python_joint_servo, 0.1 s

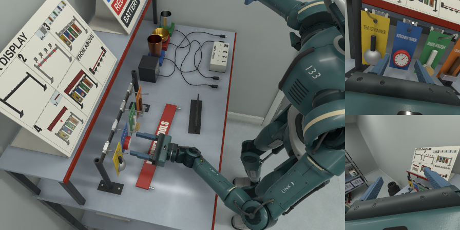R joints 83 50 -28 136 -105 63 42, 368 -78 570, 64 76 -7, 76 -64 0, 110. L joints 31 31 -62 82 -70 -45 -63, 622 170 97, 99 -6 10, -6 -100 1, 68. Torso joints 476. Base. Camera 419 626 954, 9 -57 -81, -99 -16 0
right.servo_j([1.447, 0.866, -0.496, 2.369, -1.831, 1.103, 0.730])
right.gripper.move(0.110)
left.servo_j([0.544, 0.540, -1.075, 1.436, -1.224, -0.789, -1.104])
left.gripper.move(0.068)
torso.move(0.476)
base.move(0.000, 0.000, 0.000)

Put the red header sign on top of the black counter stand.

left.servo_j([0.530, 0.552, -1.073, 1.465, -1.208, -0.795, -1.123])
